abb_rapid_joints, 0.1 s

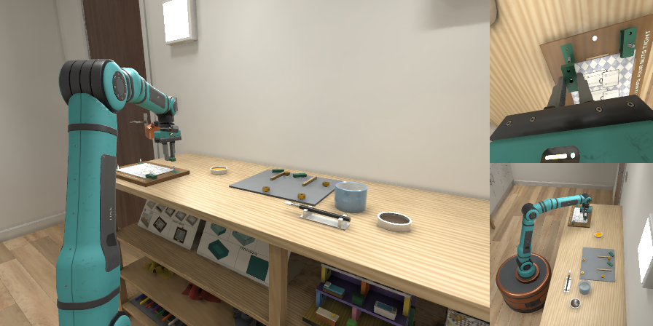R joints -52 12 90 0 78 -52, 497 564 922, 0 -1 -100, -97 -25 0, 21. Base. Camera 36 -621 1180, 58 78 -23, 80 -60 -2
MoveAbsJ [-52.4,11.6,89.9,-0.5,78.5,-52.0], vmax, fine, tool0;
g_MoveTo 21.4;
Set_base [0.0,0.0,0.0];

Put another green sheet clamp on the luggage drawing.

MoveAbsJ [-52.4,11.7,90.0,-0.2,78.3,-52.5], vmax, fine, tool0;
g_MoveTo 0.5;
Set_base [0.0,-0.1,0.0];
